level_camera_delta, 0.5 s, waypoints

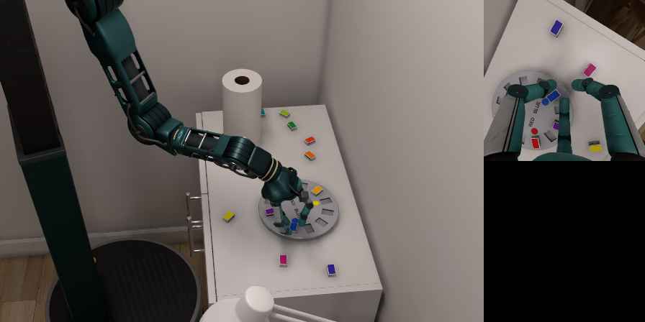R 126 1178 1014, 27 94 -23, -96 24 -14, 30, tips 0 -23 153, 20 11 152, -20 12 152. Base. Camera 1255, 0 69 73, 100 0 0

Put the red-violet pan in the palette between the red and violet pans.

R480524449467466546501t500500500i501500500m499500500 B500500500
